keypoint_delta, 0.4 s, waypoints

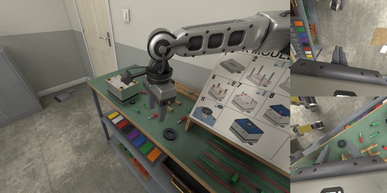R 36 272 284, 0 100 0, -39 0 92, 56. L -346 221 97, 0 100 0, -85 0 -53, 0. Base. Head -21 36. Camera 444, 0 59 80, 100 0 0

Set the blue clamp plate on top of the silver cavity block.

R500500500499500500501500500 L500500500496500497504500503 B500500364
